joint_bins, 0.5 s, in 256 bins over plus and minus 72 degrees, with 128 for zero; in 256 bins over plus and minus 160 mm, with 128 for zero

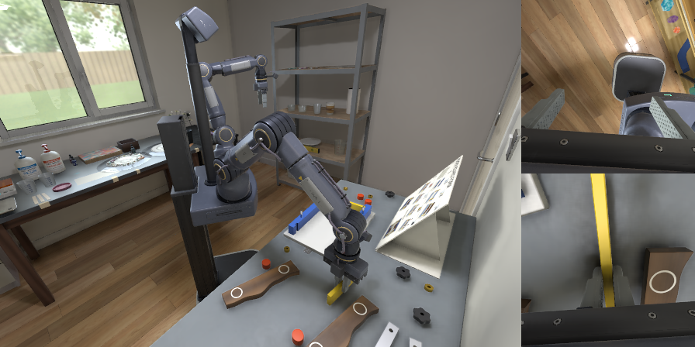R joints 58 39 -1 79 -14 46 -76, 319 -630 30, 0 0 -100, 45 -89 0, 11. L joints 8 -10 8 93 -19 97 -2, 311 318 415, 0 0 -100, 0 -100 0, 110. Torso joints 574. Base. Camera 20 -1053 653, 16 88 -44, 98 -21 -6

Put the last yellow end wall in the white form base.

126 122 127 130 129 132 131 0 128 128 128 128 128 128 128 255 128 128 128 128
